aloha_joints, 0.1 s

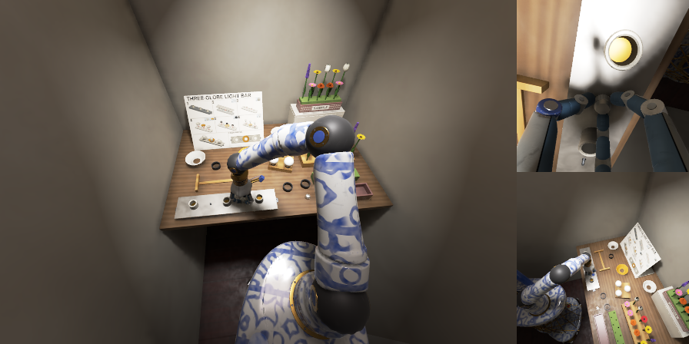R joints -9 48 44 107 -48 45 -102, 393 301 42, 1 -1 -100, -100 -3 -1, 25, tips 0 -21 146, 18 10 147, -18 11 146. Torso joints 555. Base. Camera 14 164 754, 61 11 -79, 17 -98 0
[-0.151, 0.834, 0.777, 1.875, -0.832, 0.793, -1.781, 0.18, 0.000, -0.021, 0.146, 0.018, 0.010, 0.147, -0.018, 0.011, 0.146, 0.555, 0.000, 0.000, 0.000]

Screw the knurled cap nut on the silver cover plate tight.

[-0.181, 0.817, 0.732, 1.875, -0.790, 0.770, -1.614, 0.13, 0.000, -0.016, 0.146, 0.013, 0.008, 0.147, -0.016, 0.010, 0.146, 0.555, 0.000, 0.000, 0.000]
